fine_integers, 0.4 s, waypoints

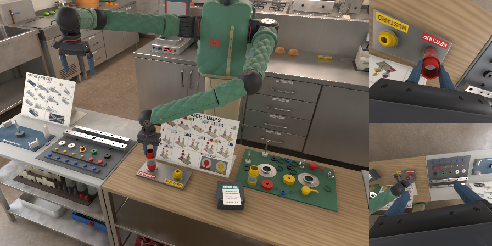R 862 -517 584, 0 0 -100, 0 -100 0, 110. L 777 -265 123, 0 0 -100, 0 -100 0, 39. Base. Camera 1820 171 1044, -81 -20 -55, -24 97 0
86243,-51703,58426,31409,4,-21,11000,77725,-26491,12282,31402,-23,48,3885,0,0,0

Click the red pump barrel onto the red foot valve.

86417,-51756,58324,31417,5,-27,11000,77822,-26461,12629,31397,-36,50,2915,0,-3,-1
